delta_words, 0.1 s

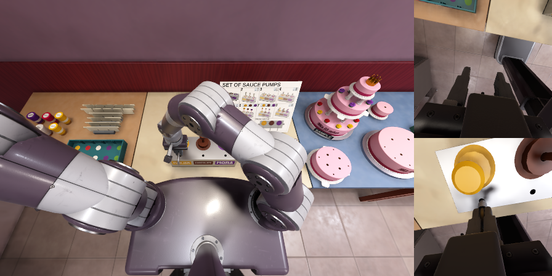R -127 711 306, 1 100 0, 100 -1 1, 8. L -413 561 134, 1 100 0, 100 -1 1, 45. Base. Head 0 62. Camera 881, 0 88 47, 100 0 0

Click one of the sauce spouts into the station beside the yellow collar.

R left 2 down 3 near 1 close 8 L right 0 B500500500
